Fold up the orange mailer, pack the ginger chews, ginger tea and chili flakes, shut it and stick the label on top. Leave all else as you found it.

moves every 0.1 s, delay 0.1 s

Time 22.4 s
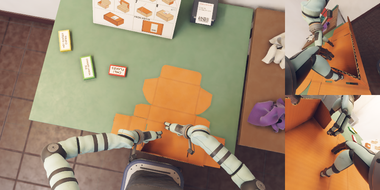C579 R536843268499600500410499543067t512499605i517577606m503579605e606783208 L512836257512599491406509467057t512496604i518426606m504427605e418768239

L515506475494500498500
Rm500501500 L508505480496500499500
Rt501500500 L503502491t501499501
Lt501500501
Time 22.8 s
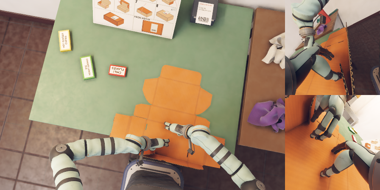C579 R536843268499600501410499543067t512499605i517577606m503579605e606783208 L519839247515597482406509467055t512494604i518426606m504427605e423773238

L500499500t502500501
Lt502501500
Ri501502500
Lt501501500
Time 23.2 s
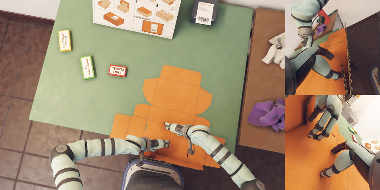C579 R536843268499600500410499543067t512499605i517578606m503579605e606783208 L519839247515597482406509467055t513494605i518426606m504427605e423773238

hold
Lt501501500
hold
Lt501502500
Rt500499500
Lt500502500
L495495508503500501500
L486486523508499502500
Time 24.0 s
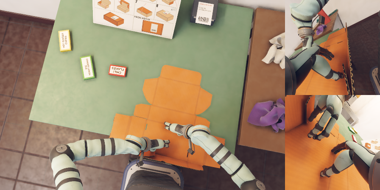C579 R536843268499600500410499543067t512499605i517578606m503579605e606783208 L519839247515597482406509467056t513495605i518426606m504427605e423773238

L477478527512499504500
L469471518514499505500
R501505496500504499500 L467468515512499504500t500495500i500504500m500505500
R500497493500509499500 L472470522
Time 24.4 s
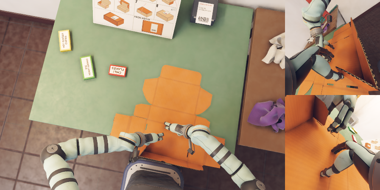C579 R536843268499600500410499543067t512499605i517577606m503579605e606783208 L509830256510599498406509467057t513496604i518426606m504427605e414767237

R499493491500514499500t502499500 L477478527501503498500t500495500i500504500m500505500
R499492490500517499500t501503501i500499500m500499501 L481489527500509493500t500495500i500504500m500504500
R499495488500517500500t501500500i500501500m500501501 L484498526500510491500t499500500i500501500m500501500e500465514
R499497489500514500500i500502499m500501500 L486502525501507492500t500491499i500505499m500503499e502488506
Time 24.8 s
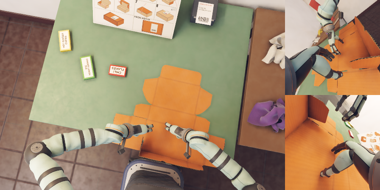C579 R536841265500600500419500559068t512499605i518579606m503580605e608786203 L499821267514599502405514473046t513490605i518431606m504433605e407751240

R499499493500508500500 L493502515502504495500t500498500i500503500m500501500e500503499
Lt500491499i500506499m500504499
Lt500501500i500500501m500500501
Li500499500m500499500
